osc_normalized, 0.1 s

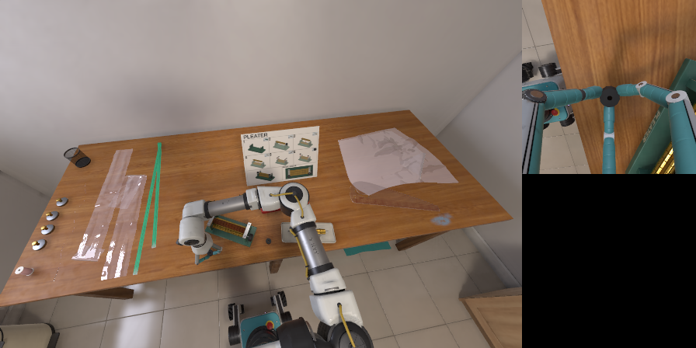R 423 164 833, 0 0 -100, 75 -66 0, 19, tips 0 -16 198, 15 8 199, -13 8 198. Camera 165 -17 1762, 57 -12 -82, -20 -98 0

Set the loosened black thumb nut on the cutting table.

[0.000, -0.001, -0.024, 0.000, 0.000, 0.000, 0.95, 0.000, 0.000, 0.000, 0.000, 0.000, 0.000, 0.000, 0.000, 0.000]
